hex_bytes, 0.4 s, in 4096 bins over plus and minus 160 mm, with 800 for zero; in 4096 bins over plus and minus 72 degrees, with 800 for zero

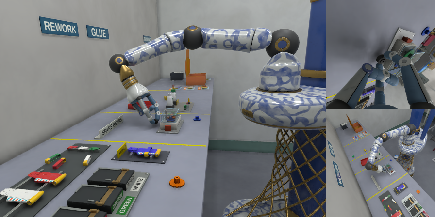R -53 253 840, 48 85 -21, 77 -52 -37, 30, tips 0 29 103, 20 6 151, -18 6 150. Base. Camera 282, -1 25 97, 100 4 0

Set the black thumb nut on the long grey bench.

8667C672797D861999D09800800800800800800800800800800800800
